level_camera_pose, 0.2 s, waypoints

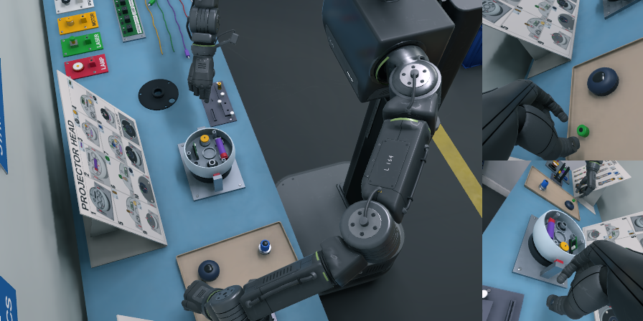R -93 1081 927, -2 100 0, -10 0 -99, 9, tips 13 24 104, 13 55 105, 5 36 62, -8 34 55, -18 33 50. L -84 1149 377, 0 100 0, 79 0 -62, 13, tips 13 -21 104, 13 -57 105, 5 -37 62, -8 -34 55, -18 -33 50. Base. Camera 1202, 0 83 55, 100 0 0
R477770482498600500490500401009t500500500i500500500m500500500r500500500l500500500 L479787344500600500579500438013t500500500i500500500m500500500r500500500l500500500 B500500500

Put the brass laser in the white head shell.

R478772488499600502513502401005t500502500i500498500m500501501l501500501 Lt500499500i500501500r500500499
